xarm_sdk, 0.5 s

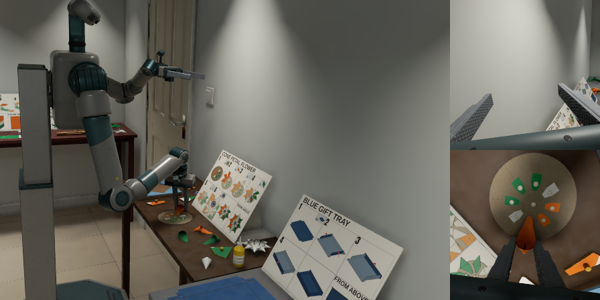R 475 -129 25, 14 18 -97, -79 62 0, 35. L 585 59 593, 66 -75 -7, -75 -66 3, 128. Camera -122 -1799 758, 42 87 -25, 91 -41 7
right.set_servo_cartesian([475.1, -128.5, 25.2, -179.7, 13.0, -127.9])
right.set_gripper_position(231)
left.set_servo_cartesian([585.4, 59.2, 593.1, 159.2, -85.6, -27.8])
left.set_gripper_position(850)

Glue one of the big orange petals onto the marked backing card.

right.set_servo_cartesian([475.5, -128.3, 19.3, -179.9, 13.1, -128.0])
right.set_gripper_position(205)
left.set_servo_cartesian([585.5, 59.4, 593.1, 159.9, -85.6, -28.5])
